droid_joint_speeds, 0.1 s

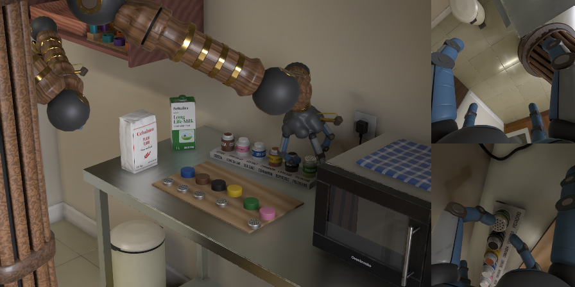R joints 64 62 -98 82 52 -70 -115, 741 -476 79, 22 -9 -97, -75 63 -22, 47, tips 0 -33 163, 141 0 162, 0 33 163, -146 0 157. L joints -77 43 108 133 -43 -110 35, 440 271 162, 0 0 -100, 0 -100 0, 195, tips 0 110 179, 110 0 179, 0 -110 179, -110 0 179. Torso joints 502. Camera -1085 -1247 988, 78 47 -40, 52 -86 0

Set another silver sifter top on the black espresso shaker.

[0.54, -0.11, -0.18, 0.67, -0.19, -0.25, 0.40, 0.76, 0.000, 0.000, 0.000, 0.000, 0.000, 0.000, 0.000, 0.000, 0.000, 0.000, 0.000, 0.000, 0.00, 0.00, 0.00, 0.00, 0.00, 0.00, 0.00, 0.00, 0.000, 0.000, 0.000, 0.000, 0.000, 0.000, 0.000, 0.000, 0.000, 0.000, 0.000, 0.000, 0.000]
